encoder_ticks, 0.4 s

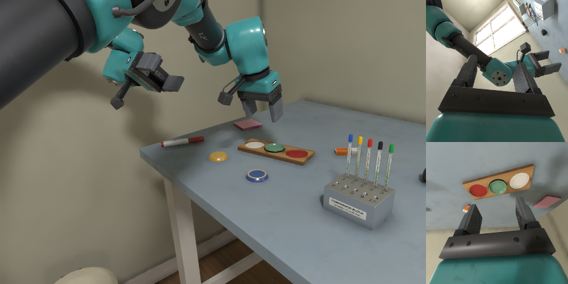R joints -20 64 60 -32 51 36, 837 -21 131, 29 -1 -96, 0 100 0, 67. L joints 5 43 83 72 82 -81, 652 115 253, 1 -100 1, 71 0 -70, 71. Camera 223 -444 359, 66 65 -37, 68 -73 -8
1821,2774,2726,1686,2632,2460,67,2100,2541,2991,2864,2978,1124,71

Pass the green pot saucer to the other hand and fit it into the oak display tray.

done
